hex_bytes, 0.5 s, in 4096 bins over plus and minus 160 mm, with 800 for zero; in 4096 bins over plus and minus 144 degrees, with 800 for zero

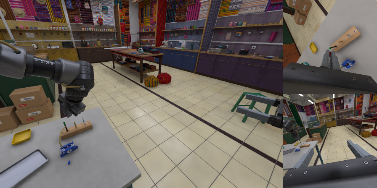R 375 213 343, -64 7 77, 77 -5 64, 110. L -368 348 458, -55 80 23, 75 60 -29, 6. Base. Camera 500, 0 46 89, 100 0 0

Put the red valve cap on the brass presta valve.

80080080080080080000082E86F82E8577E07D1FFF800800800
